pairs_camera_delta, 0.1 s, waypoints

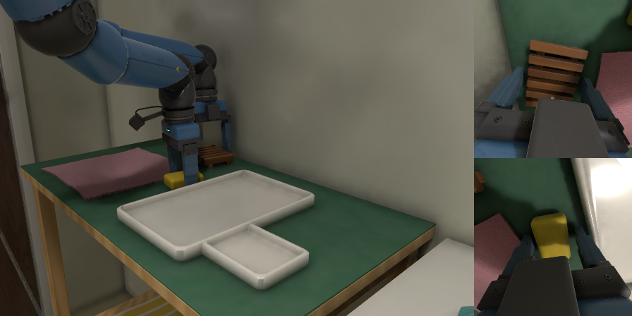R -116 40 887, 3 95 31, 50 25 -83, 70. L -71 -23 1048, 7 98 18, -86 16 -49, 94. Base. Camera 322, 0 -95 -30

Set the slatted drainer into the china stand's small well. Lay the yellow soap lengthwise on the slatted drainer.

R: position x=+0 y=-1 z=+0 rotation rx=+0.2 ry=+0.5 rz=-0.1 | L: position x=-1 y=-1 z=-1 rotation rx=+0.2 ry=-0.8 rz=-0.6 | base forward=+0 left=+0 turn_left=+0.0
